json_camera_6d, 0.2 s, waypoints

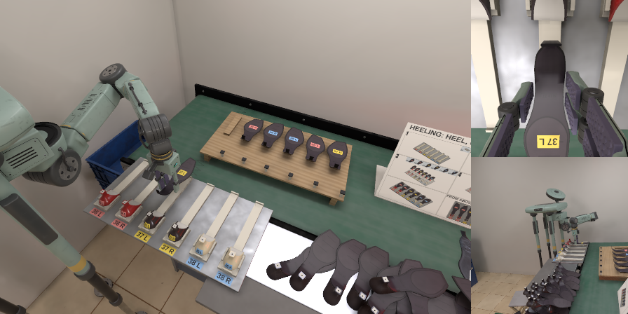R -223 95 844, -3 70 71, -91 -32 28, 37. Base. Camera 783, 3 -71 -70
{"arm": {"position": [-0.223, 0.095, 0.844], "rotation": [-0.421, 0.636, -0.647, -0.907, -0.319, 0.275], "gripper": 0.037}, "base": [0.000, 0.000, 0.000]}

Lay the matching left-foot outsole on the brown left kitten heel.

{"arm": {"position": [-0.244, 0.148, 0.837], "rotation": [-0.429, 0.628, -0.650, -0.903, -0.321, 0.286], "gripper": 0.030}, "base": [0.000, 0.000, 0.000]}
